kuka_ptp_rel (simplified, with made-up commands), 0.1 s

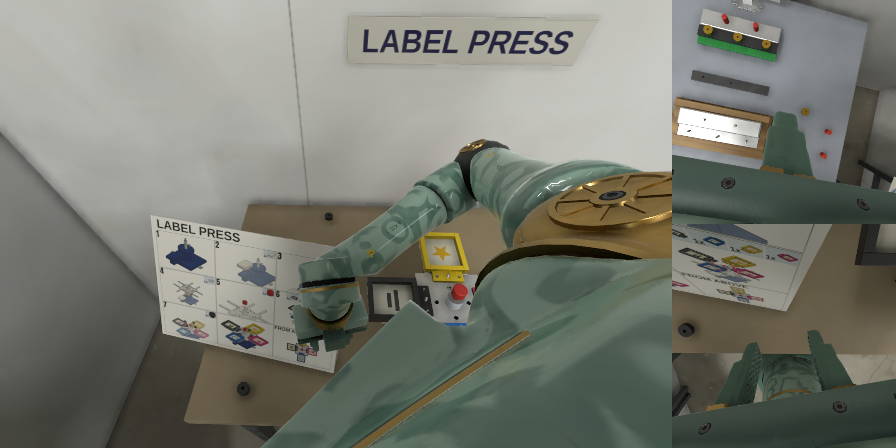R joints 50 51 -93 133 -164 100 86, 234 -185 168, 0 0 -100, -51 -86 0, 46. L joints -30 67 53 131 113 -135 -68, 301 518 423, 30 30 -90, 71 -70 0, 0. Torso joints 515. Base. Head -43 49. Camera 79 -53 729, 48 -45 -76, -68 -73 0

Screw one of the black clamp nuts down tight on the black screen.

R: PTP_REL {A1 2.13, A2 -5.15, A3 -2.21, A4 -4.88, A5 2.07, A6 -1.56, A7 -9.30}
L: PTP_REL {A1 0.03, A2 0.06, A3 -0.08, A4 -0.04, A5 -0.04, A6 0.06, A7 0.00}
L: GRIP(0.4)
